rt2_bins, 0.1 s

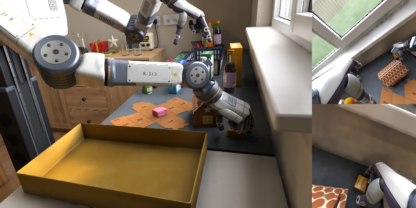R 736 -87 27, 5 31 -95, 98 -17 0, 41, tips 15 8 124, 15 85 125, 6 44 74, -10 41 65, -22 39 60. L 602 106 263, 0 0 -100, -100 0 0, 72, tips 15 12 123, 15 -105 124, 6 -44 74, -10 -40 67, -21 -39 59. Base. Camera 677 -716 369, -25 89 -38, 97 23 -9

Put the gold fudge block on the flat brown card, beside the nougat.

0 128 128 128 128 128 128 163 128 128 128 128 127 128 128 128 128 128 128 128 128 128 128 128 128 128 128 128 128 65 128 128 128 128 128 128 128 128 128 128 128 128 128 128 128 128 128 128
